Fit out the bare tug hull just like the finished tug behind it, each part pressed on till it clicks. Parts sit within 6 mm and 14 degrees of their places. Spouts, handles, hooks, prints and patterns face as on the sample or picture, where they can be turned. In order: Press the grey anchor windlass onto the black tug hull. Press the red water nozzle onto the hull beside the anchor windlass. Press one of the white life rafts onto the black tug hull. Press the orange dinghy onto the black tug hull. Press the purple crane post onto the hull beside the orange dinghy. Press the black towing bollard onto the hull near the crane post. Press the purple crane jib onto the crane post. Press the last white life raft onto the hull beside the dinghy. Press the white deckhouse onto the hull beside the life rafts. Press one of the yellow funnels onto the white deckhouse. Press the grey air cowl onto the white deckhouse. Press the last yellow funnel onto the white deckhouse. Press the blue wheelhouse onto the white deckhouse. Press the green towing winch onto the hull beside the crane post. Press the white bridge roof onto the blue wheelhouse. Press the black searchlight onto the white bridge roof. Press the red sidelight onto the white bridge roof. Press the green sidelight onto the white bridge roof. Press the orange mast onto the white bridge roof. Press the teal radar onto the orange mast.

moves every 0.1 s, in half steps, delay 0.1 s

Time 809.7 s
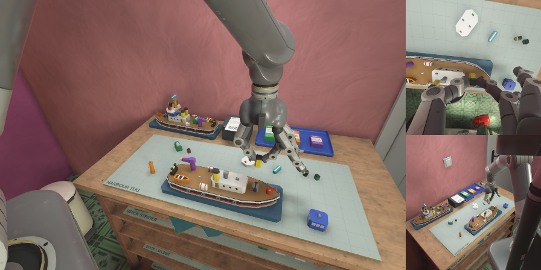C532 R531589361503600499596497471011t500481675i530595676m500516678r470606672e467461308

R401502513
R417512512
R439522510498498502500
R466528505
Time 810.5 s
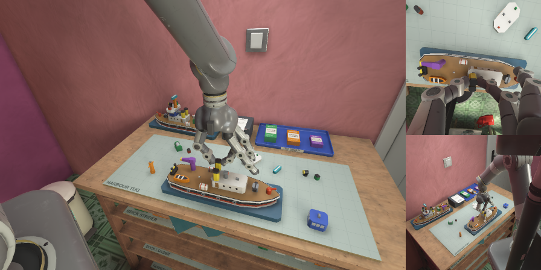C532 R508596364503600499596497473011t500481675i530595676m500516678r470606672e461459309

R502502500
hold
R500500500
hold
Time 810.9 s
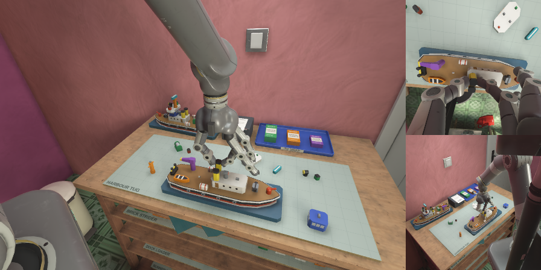C532 R508596364503600499596497473011t500481675i530595676m500516678r470606672e461459309

hold
R502502502500504500500
R504506501500508500500
R502508502
R500508500
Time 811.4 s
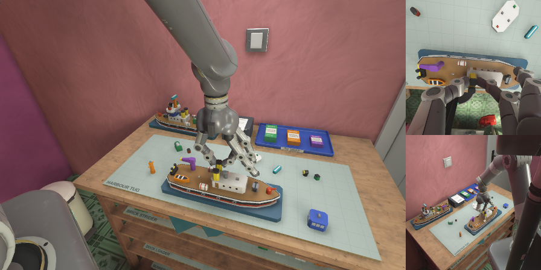C532 R509597364503600499595497470011t500481675i530595676m500516678r470606672e461460310

R500512500
R500514500
R500510500
hold
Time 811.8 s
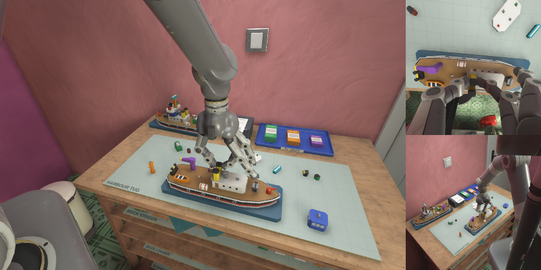C532 R509599364503600499595497470011t500481675i530595676m500516677r470606672e462461311

hold
R500502500t500515494m500475489r500501499
R500498500t500501500m500499500r500501500
Rt500498500m500501500r500501500
Rt500498500m500502500
Rt500497499m500503499
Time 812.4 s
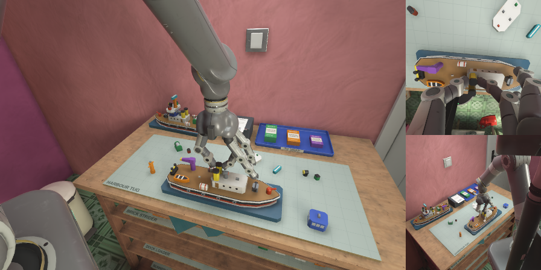C532 R509599364503600499595497470016t500479675i530595676m500518678r470606671e462460311

Rt500495500i500509496m500506500r500505497
Rt500494500i500519490m500506500r500512491
Rt500496501i500520488r500509493
R500494500t500494501i500516489m500506500r500509493
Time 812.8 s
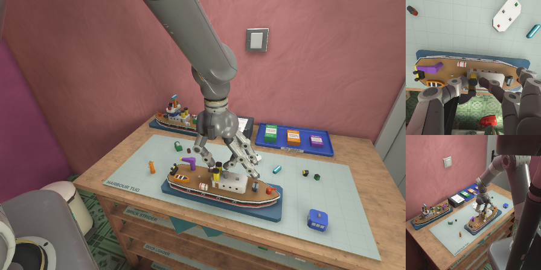C532 R509599364503600499595497470027t500474675i530608670m500524678r470613667e462460311

R500482500t500487501i500512491m500513500r500510492
R509472494t500486500i500508493m500514500
R535466481500502500500t500489500i500505496r500505495
R561466466
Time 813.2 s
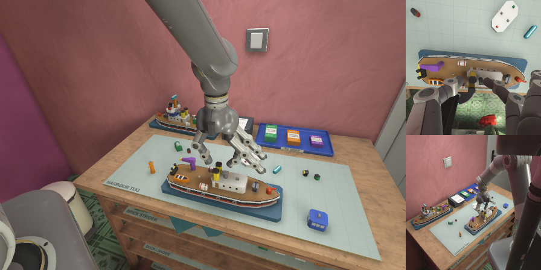C532 R510594363503600499595497470051t500462676i530622659m500537678r470623658e461459308

R575476457500502500500r500502498
R581486454500504502500r500503497
R585496453500506502500r500503497
R587500455500506500500r500505496
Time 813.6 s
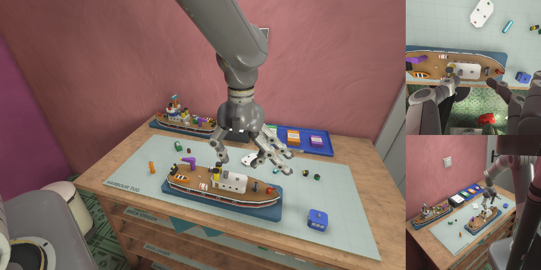C532 R527590354502600499594498467058t500458676i530625657m500539678r470621661e467460305

R585504453500504500500
R583506453500504502500r500505496e549518488
R583510453500506502500r500504497
R583516453500506500500r500502498
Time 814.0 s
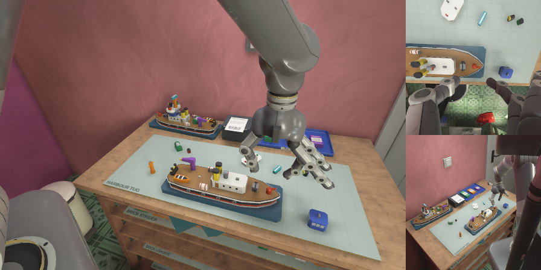C532 R545591343500600499593499463058t500458676i530625657m500540678r470624658e478464303

R581522456502506500500
R579530456
R573544457500504500500
R559554468
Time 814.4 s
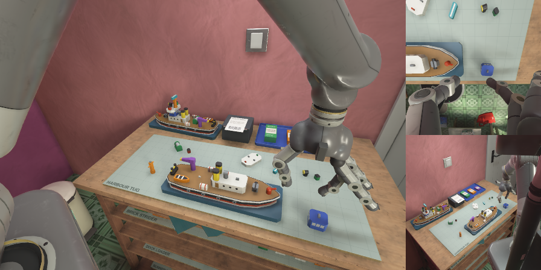C532 R563596333500600500592500460058t500458676i530625657m500540678r470623659e490472302

R535558481500502498500
R513552491502502498500
R500534500
R498516502
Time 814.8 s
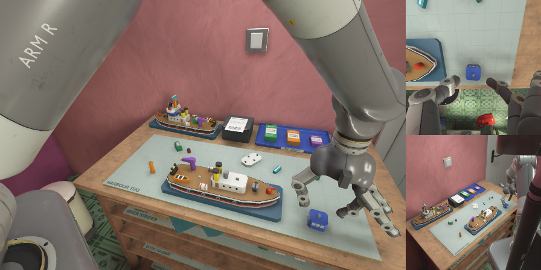C532 R570608329499600500591501458058t500458676i530625657m500540678r470623659e497479303

hold
R500502500
hold
hold
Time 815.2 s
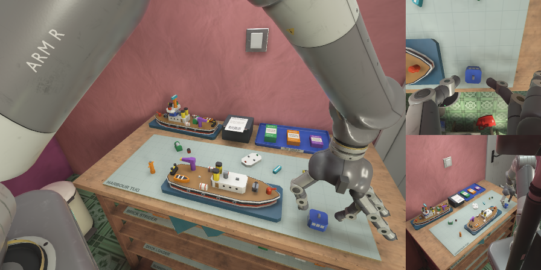C532 R570610329500600500591500458058t500458676i530625657m500540678r470623659e497479303

hold
R500514500t500505500m500495500r500502498
R500530500
R500534500t500505500m500495500
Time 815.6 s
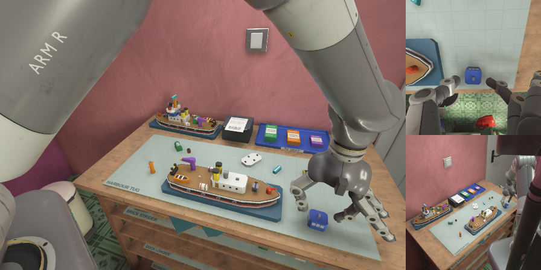C532 R570613329500600500591500458052t500461676i530625657m500536678r470622659e498481303

R500526500t500505500m500495500
R500514500t500505500m500495500
R500506500t500505500m500495500
Rt500505500m500495500
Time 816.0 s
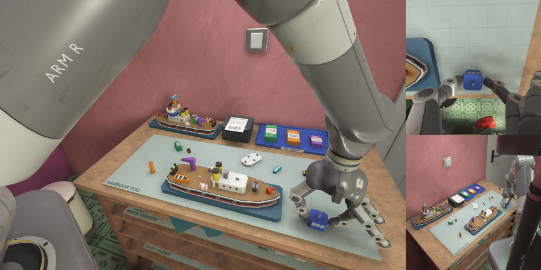C532 R570617329500600500591500458041t500466676i530625657m500531678r470622659e500483304

Rt500505500m500495500
Rt500501499m500497499
Rt500504499i500498502m500493498r500500499
Rt500507498i500494505m500488496r500496503
Ri500491508r500493506
R500498500500502500500t500510497i500492507m500485495r500495504
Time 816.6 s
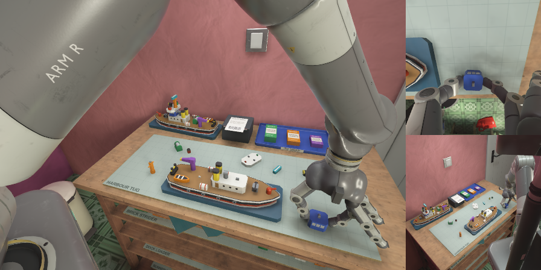C532 R570617329500600500591500458037t500468676i530620661m500528678r470616664e500482304

R498486500500510500500t500520493i500493506m500471489
R494470503500520500500t500531488m500456479r500498501
R482450510500532500500t500531487i500496503m500455477r500497502
R467436519498544500500t500531487i500497502m500454477r500496502
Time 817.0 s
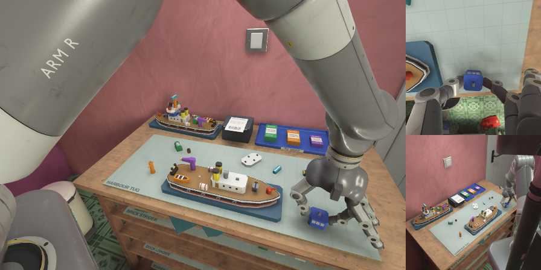C532 R569612330500600500586500448034t500470675i530612667m500528677r470612668e496479305

R450438526498552500500i500497502r500494504
R441448532500556498500i500497502r500493504
R437458533498556500500i500497502r500493504
R434462535498556500500
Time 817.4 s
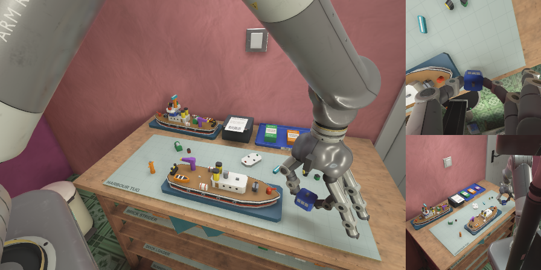C532 R558600336501600500558499419034t500470675i530609670m500528677r470605672e482470309

R432468538498556500500i500498501r500496502
R428472537500556500500r500496502e446474506
R428478537500556500500i500498501
R430482538498556502500i500497502r500497501
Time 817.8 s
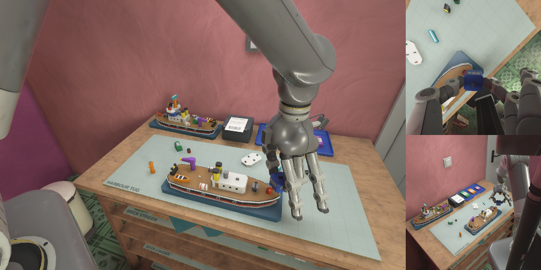C532 R542593344501600499518499402034t500470675i530606671m500528677r470600674e469463311

R428488540498556502500
R428494538498554500500r500497501
R435508533500544500500
R448522528500532500500i500501499r500498501
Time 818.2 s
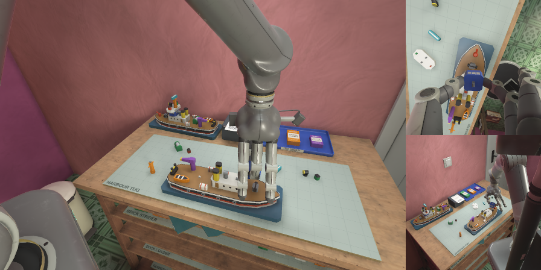C532 R526591353500600499477499403034t500470675i530603673m500528677r470596676e459461314

R472528516498518502500
R491526504
R500516498i500498501
R500508498
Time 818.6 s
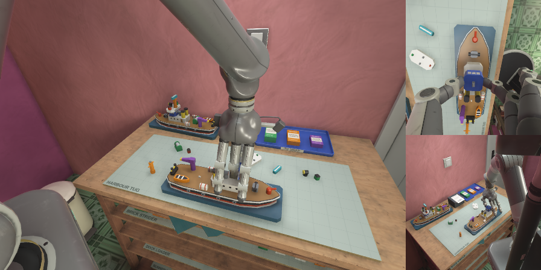C532 R521597356499600498466498406034t500470675i530604672m500528677r470595676e459463318

R500502500i500497502
R500502500
hold
Ri500500499
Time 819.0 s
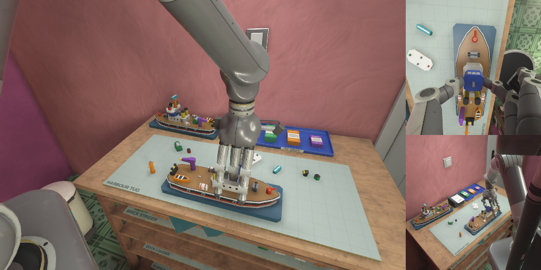C532 R521598355499600498466498406034t500470675i530601674m500528677r470595676e459463318

hold
Ri500499500
Ri500496502
R502502502
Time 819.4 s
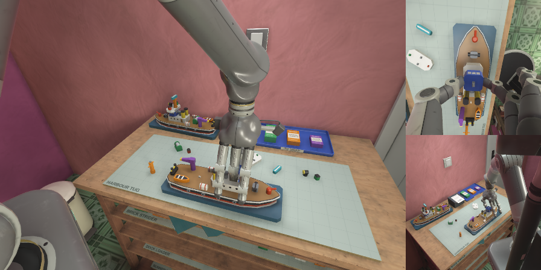C532 R521598355499600498466498406034t500470675i530600674m500528677r470595676e459463318

R502508502
R500516502i500497501
R500522500
R500516500
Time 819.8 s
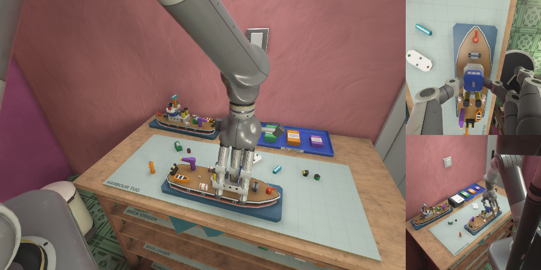C532 R521600356499600498466498406034t500470675i530595676m500528677r470595676e460464320

R500506500
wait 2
R500500500t500515495m500475491
R500498500t500499500m500499500
R500496500t500499500m500501500
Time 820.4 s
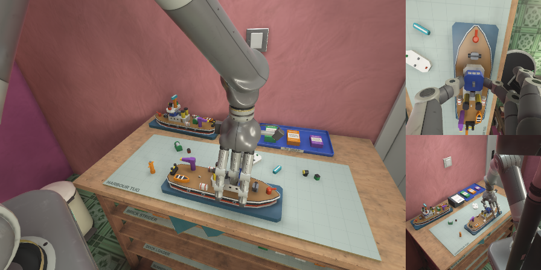C532 R522601356499600498466498406035t500470675i530595676m500529678r470595676e460464320

R500494500t500498500m500502500
Rt500497500m500502500
Rt500494500i500509496m500505500r500509496
Rt500494501i500519490m500505500r500517491
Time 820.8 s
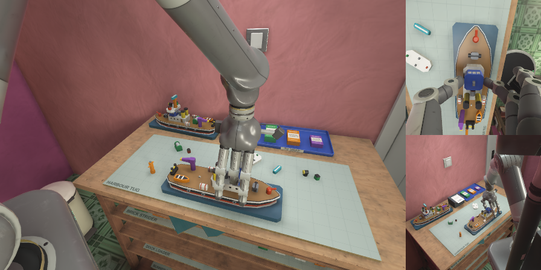C532 R521600356499600498466498406042t500467675i530595676m500532678r470595676e460464320

Rt500496501i500522486r500517490
R500498500t500496501i500517487m500503500r500515490
R500486500i500511491r500513490
R496472503i500508494r500511491
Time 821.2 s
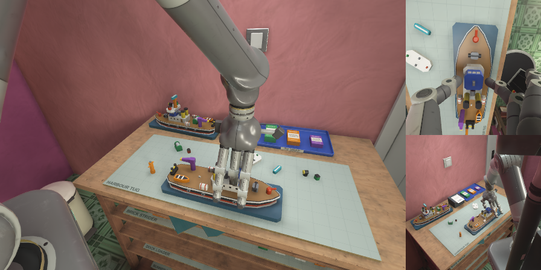C532 R522600356499600498466498406052t500462676i530618662m500537678r470615665e459464319

R482460522502496500500
R464454544502490500500
R449464561500484500500
R441478573500478500500r500501499
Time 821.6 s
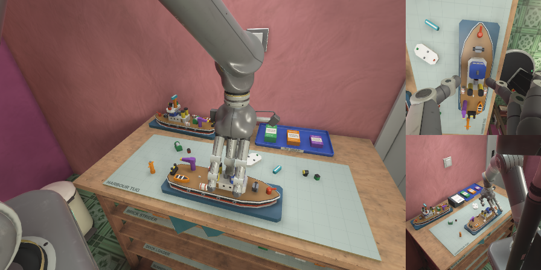C532 R516591362500600499471499404054t500460676i530624657m500538678r470624658e454461317

R438492577500474500500
R436496578500474500500i500500499
R435500576500472500500
R437504575500472500500i500502498
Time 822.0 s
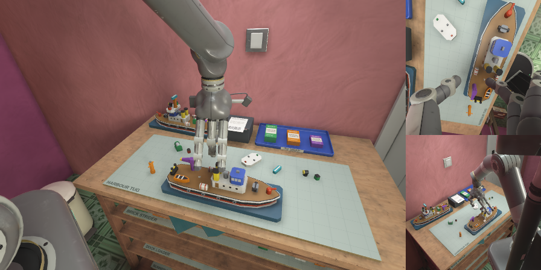C532 R502589380500600499490499400054t500460676i530623659m500538678r470624657e449462321

R437510575502472500500
R436512578502472502500
R437514575502474502500
R437520575502474500500
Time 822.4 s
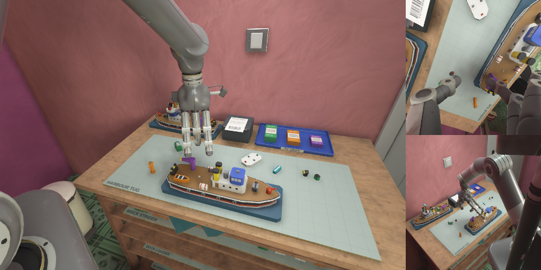C532 R489591397500600499512499401054t500460676i530623659m500538678r470625657e446466329

R439526573502472500500e495530540
R440532571502472502500
R448542565502478502500
R452554558502482500500
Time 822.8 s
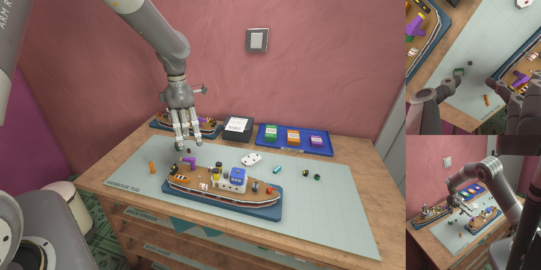C532 R475598413500600499532500405054t500460676i530623658m500538678r470625657e444474339

R468560537502486500500
R489556514502492500500
R500536502
R502518500
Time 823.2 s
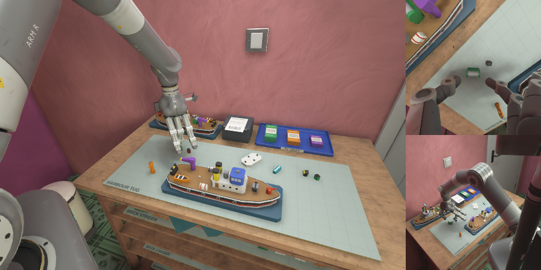C532 R470610420500600500541499409054t500460676i530623658m500538678r470625657e444481346

R500508500
hold
hold
hold
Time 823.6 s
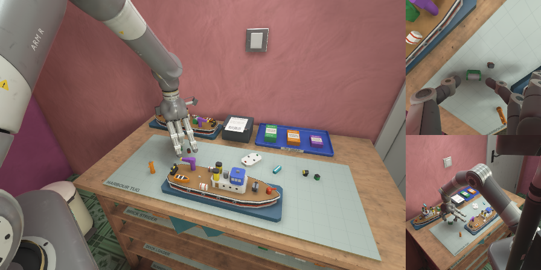C532 R470611420500600500540500408054t500460676i530623658m500538678r470625657e444482346

R502514498t500505500i500502498m500495500
R501526496
R500528498t500505500m500495500
R500520500t500505500i500502498m500495500
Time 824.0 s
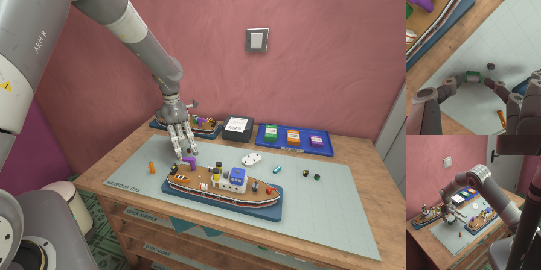C532 R470616420500600500540500408045t500464676i530622659m500533678r470625657e444484348

R500510500t500505500m500495500
R500504500t500505500m500495500
Rt500505500m500495500
Rt500505500m500495500
Rt500502499m500497499r500499501
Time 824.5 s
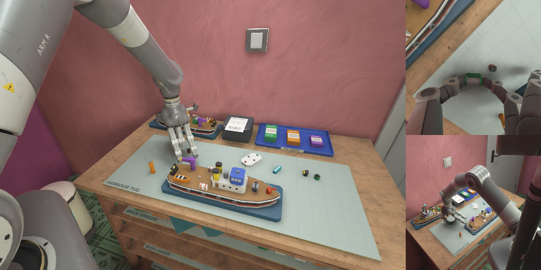C532 R470617420500600500540500408035t500470676i530622660m500528678r470625657e444484349

Rt500505498i500500499m500492497r500495504
Rt500507497i500495504m500488496r500493506
Ri500493506r500492506
R500498500500498500500t500511497i500495504m500484495r500492506
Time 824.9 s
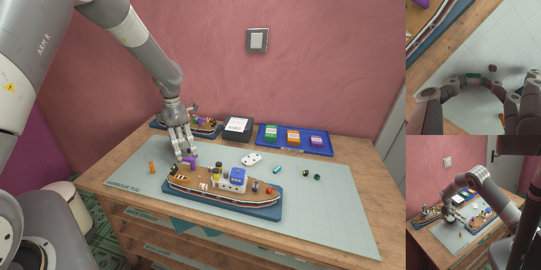C532 R470617420500600500540500408033t500471675i530615666m500527678r470618662e444484349

R502486498500490500500t500520493m500469488r500492506
R502472498500480500500t500530487i500498501m500455477r500492505
R504454489500466500500t500531487i500497502m500454476r500492505
R508444480498454500500t500531487i500497502r500492505
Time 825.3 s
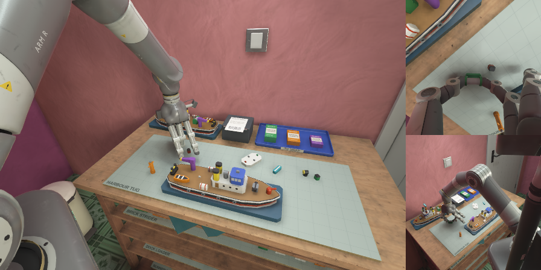C532 R470612419501600500554500416030t500472675i530611668m500526677r470608669e445481345

R513444471498444500500i500494504r500492505
R517450462498436500500r500492504
R520456455500432500500r500493504
R523464451500430500500r500494503
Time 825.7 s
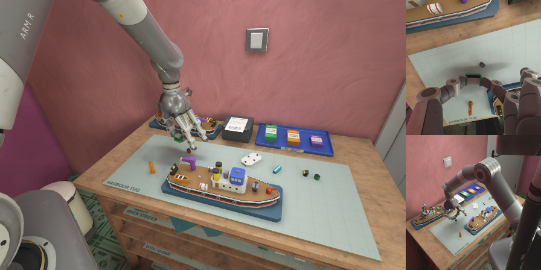C532 R474600411501600500587499450030t500472675i530606672m500526677r470599674e449472335

R524470446498430500500
R526476444498432500500
R525480442498432500500
R527482442500432500500
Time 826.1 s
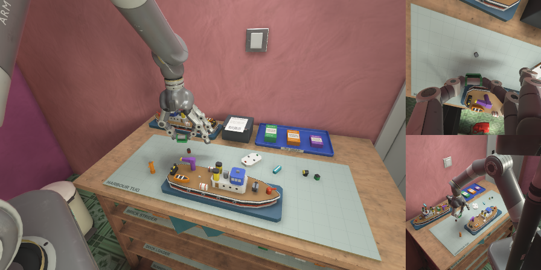C532 R479595399501600500600499502030t500472675i530605672m500526677r470595676e454465324

R527488442500432500500
R527492440498432500500
R527494440498432500500
R527496440498432500500
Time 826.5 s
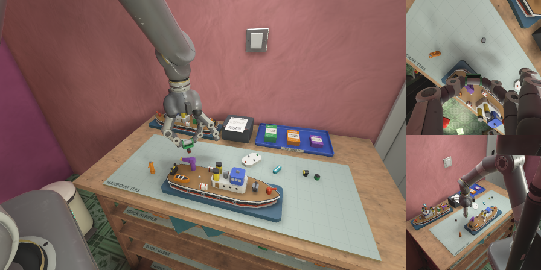C532 R485592385501600501585499552030t500472675i530605672m500526677r470595676e457460313

R527500440500430500500
R527504440500432500500
R527510440498442500500
R524520444498456500500
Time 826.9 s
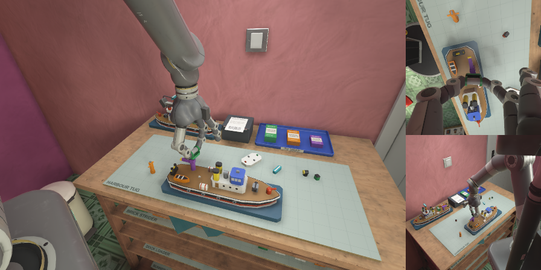C532 R491593372500600501550499587030t500472675i530605672m500526677r470595676e460457305

R517536460500470500500
R510548478500482500500e532512506
R504544491498492500500
R501532496500496500500
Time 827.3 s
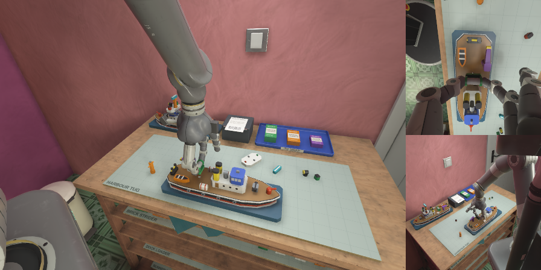C532 R493602366500600501535499594030t500472675i530605672m500526677r470595676e466459305

R500516500
R500506500
hold
R500502500
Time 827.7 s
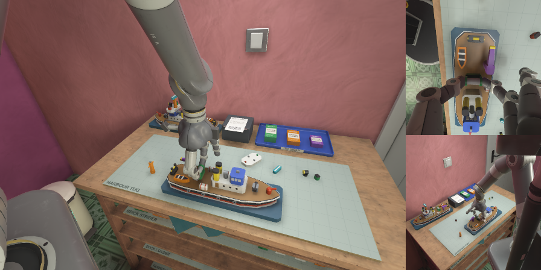C532 R493605366500600502534498594030t500472675i530605672m500526677r470595676e467460306

hold
hold
hold
R498502500500502500500
R498506502
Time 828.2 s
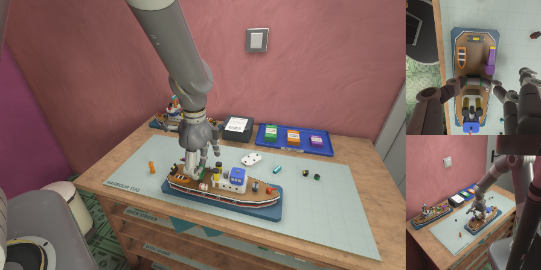C532 R493605366500600502535498594030t500472675i530605672m500526677r470595676e467460307

R498514500
R500520500
R500516500
hold
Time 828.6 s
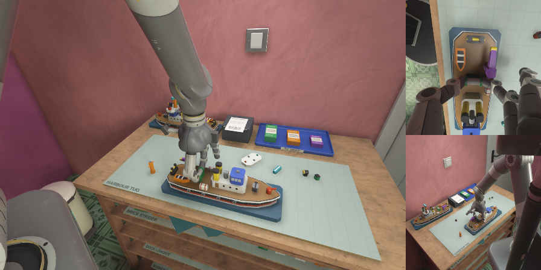C532 R493608366500600502535498594030t500472675i530605672m500526677r470595676e468462308

hold
R500502500t500523492i500499500m500464484
R500498500t500508498m500487496
R500496500t500499500i500501500m500501500
R500496500t500498500m500502500
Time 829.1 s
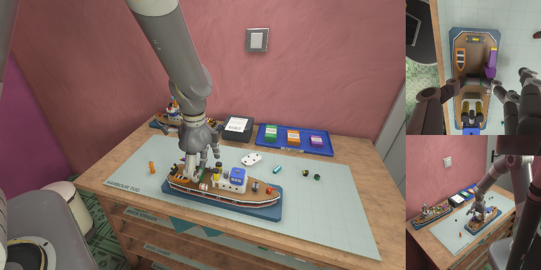C532 R493608366500600502535498594033t500471675i530605672m500527678r470595676e468461308

R500496500t500497500m500502500
Rt500497500m500503500
Rt500494500i500508494m500505500r500514492
Rt500495500i500512491r500517491
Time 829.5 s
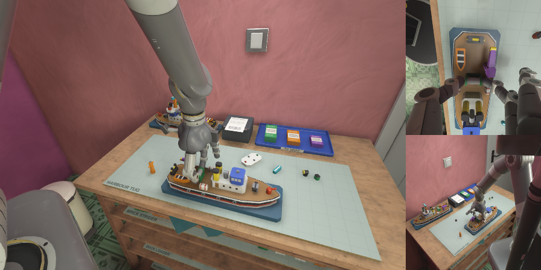C532 R493607366500600502535498594041t500467676i530607671m500531678r470598675e467461308

Ri500510493r500519488
R500498500t500496500i500511491m500504500r500516489
R500486500t500491500i500508493m500509500r500512490
R502470502500498500500r500508494
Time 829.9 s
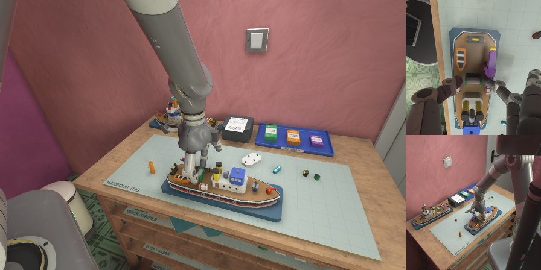C532 R493606366500600502535498594053t500461676i530619662m500537678r470622660e467461307

R516448509500488500500i500503497
R532434518500474500500r500505496
R553440532498458500500
R572454545498448500500i500507494r500502498
